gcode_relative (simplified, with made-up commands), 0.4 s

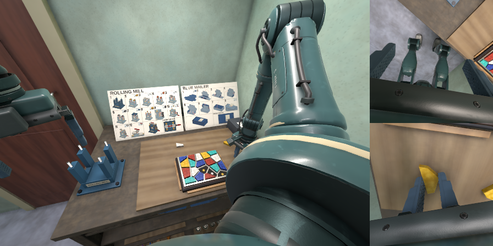R 222 -519 50, 0 0 -100, 99 -13 0, 23. L 415 44 336, 0 0 -100, 0 -100 0, 110. Base. Head -41 35. Camera 96 -58 534, 62 -54 -57, -66 -75 0

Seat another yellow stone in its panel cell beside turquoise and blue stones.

T1 G91 G1 X-0.8 Y1.0 Z61.8 A0.0 B0.0 C0.0 S1.2
